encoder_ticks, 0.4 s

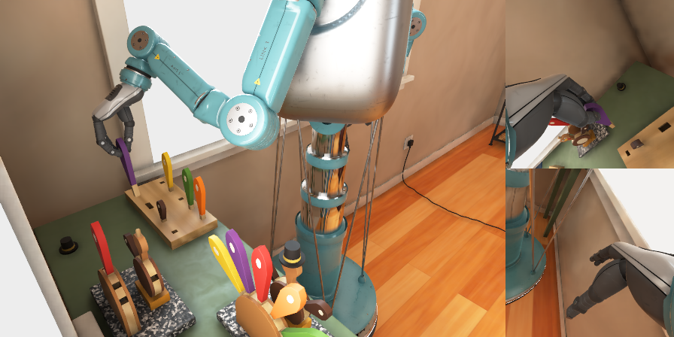R joints -52 26 -9 83 2 12 10, 21 -310 692, 0 0 -100, 96 29 0, 96, tips 15 -12 123, 21 106 124, 4 106 125. L joints 9 31 -5 119 -4 -110 59, 390 411 991, -10 6 -99, -54 -84 0, 7, tips 16 -34 125, 21 -57 126, 4 -56 126. Torso joints 433. Base. Camera -123 963 1336, 30 -81 -50, -94 -34 -2
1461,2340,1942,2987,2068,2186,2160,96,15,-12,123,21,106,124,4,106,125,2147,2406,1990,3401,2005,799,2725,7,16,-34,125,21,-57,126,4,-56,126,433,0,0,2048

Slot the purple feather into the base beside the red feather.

1460,2340,1942,2988,2068,2185,2160,96,15,-12,123,21,106,124,4,106,125,2145,2505,2074,3298,2078,856,2624,0,16,-47,121,20,-48,123,4,-51,124,432,0,0,2048
